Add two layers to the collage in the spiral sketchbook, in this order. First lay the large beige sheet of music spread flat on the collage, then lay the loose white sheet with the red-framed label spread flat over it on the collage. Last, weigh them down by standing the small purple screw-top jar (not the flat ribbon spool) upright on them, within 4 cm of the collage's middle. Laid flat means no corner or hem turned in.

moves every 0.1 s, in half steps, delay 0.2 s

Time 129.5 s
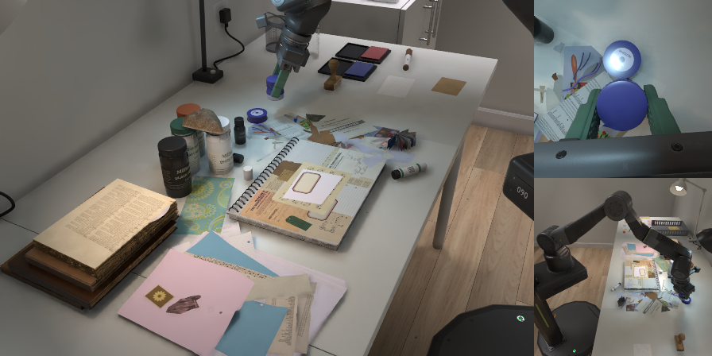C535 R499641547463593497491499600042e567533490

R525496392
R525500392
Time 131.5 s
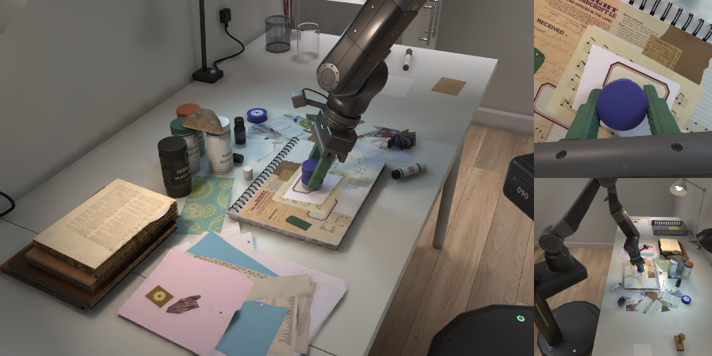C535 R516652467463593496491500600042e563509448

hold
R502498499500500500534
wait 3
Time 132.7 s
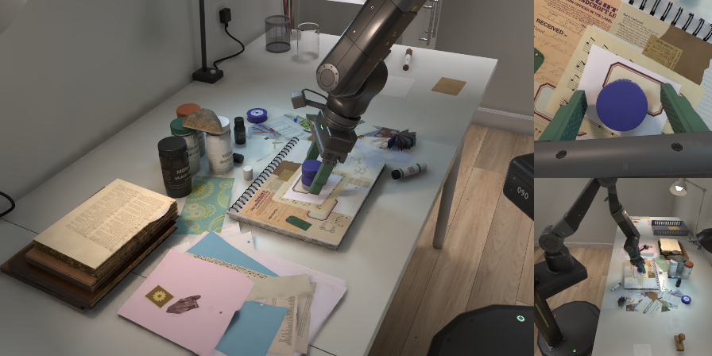C535 R516652467463593496490500600076e563509448

R522426501
R522412501
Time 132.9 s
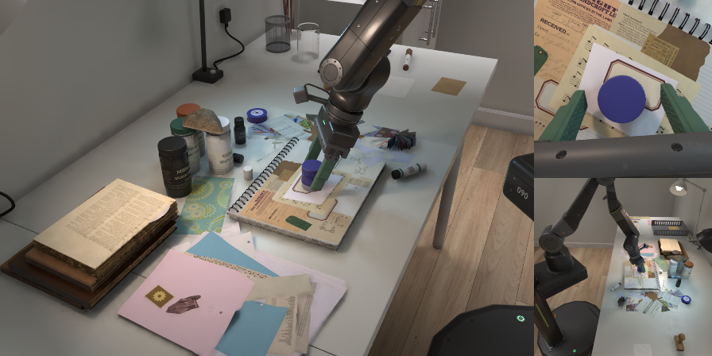C535 R518648467463593496491500600076e565507448

R521408502
R515414500
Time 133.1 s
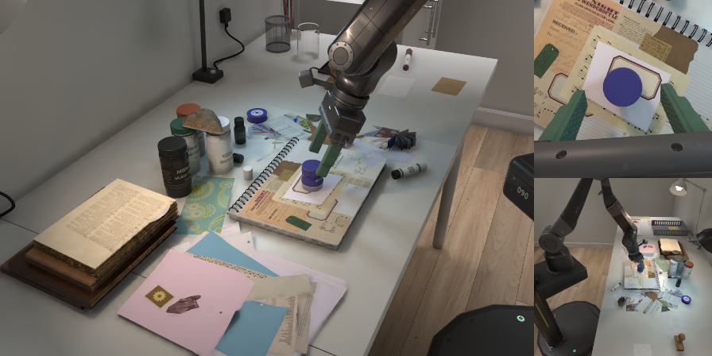C535 R520639467463593496490500600076e571502446

R511426499
R506448499
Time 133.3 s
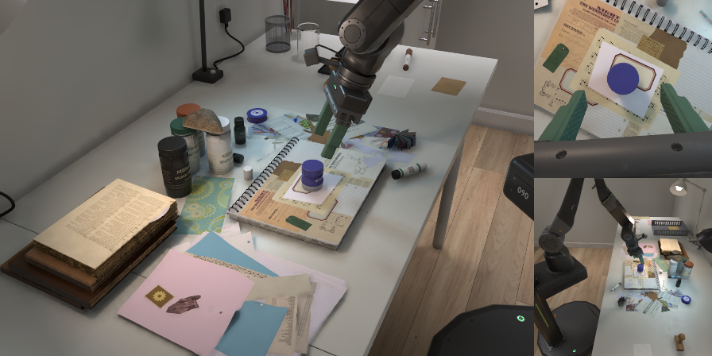C535 R522629467463593496491500600076e580495444

hold
hold
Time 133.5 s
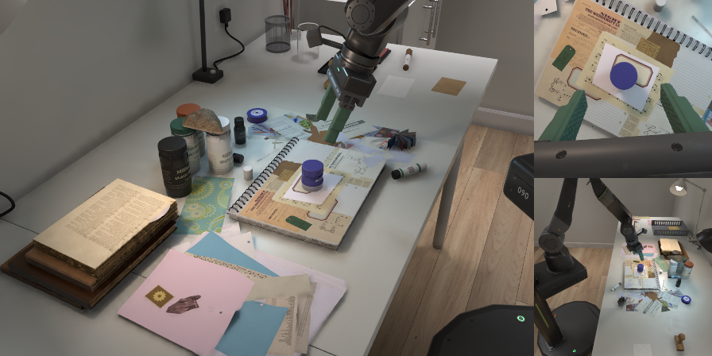C535 R523622467463593497491500600076e587490442

R502500499
hold
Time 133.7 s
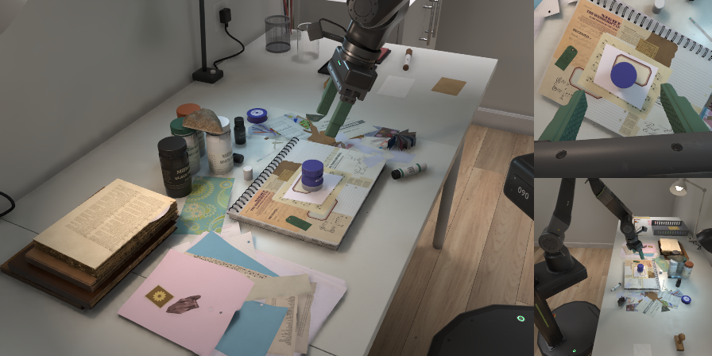C535 R523621467463593496491500600076e589489442

hold
hold
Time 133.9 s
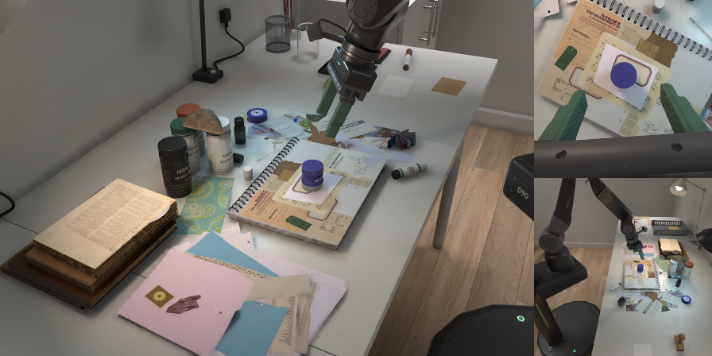C535 R523621467463593496491500600076e589489442

hold
hold
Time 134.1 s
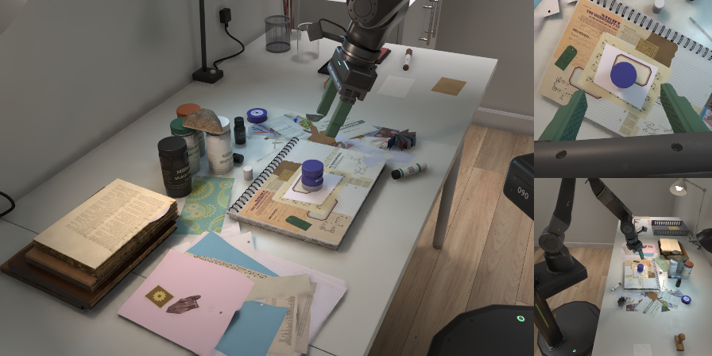C535 R523621467463593496491500600076e589489442

hold
hold
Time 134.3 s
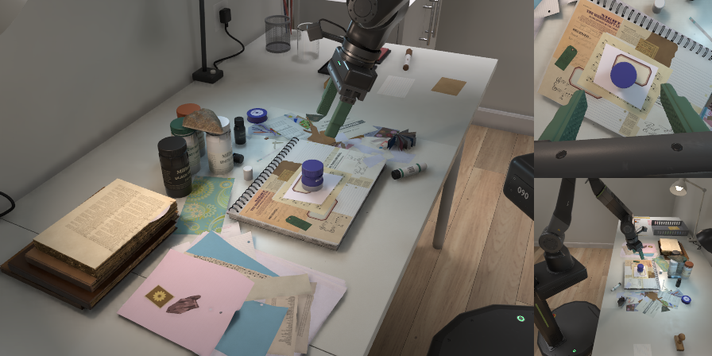C535 R523621467463593496491500600076e589489442

hold
hold
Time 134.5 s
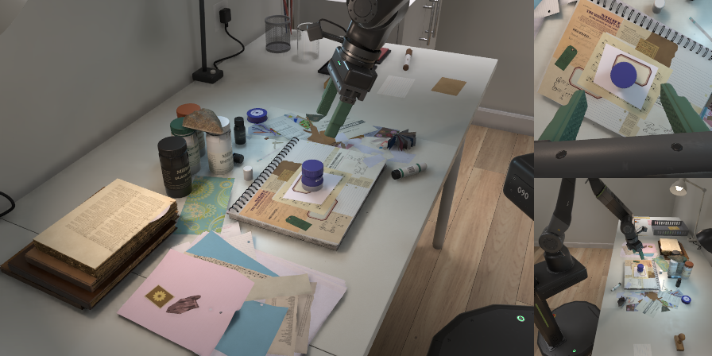C535 R523621467463593496491500600076e589489442

hold
hold
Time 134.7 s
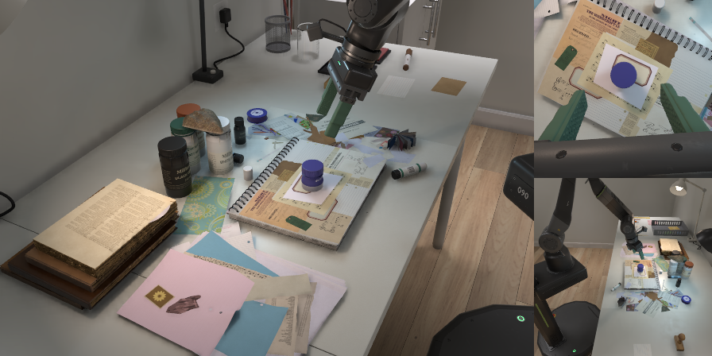C535 R523621467463593496491500600076e589489442

done
